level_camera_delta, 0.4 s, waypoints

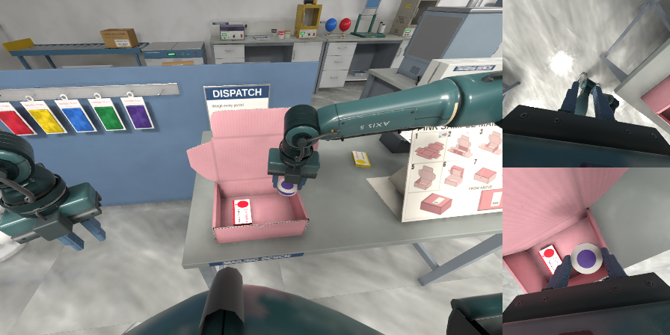R 99 375 349, 4 97 23, 99 -1 -14, 55. L -331 364 186, 0 100 -1, 86 1 52, 28. Base. Head -6 42. Camera 1316, 0 67 74, 100 0 0

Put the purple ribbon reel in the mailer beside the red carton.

R371514495501473501491 L500500500 B500500500
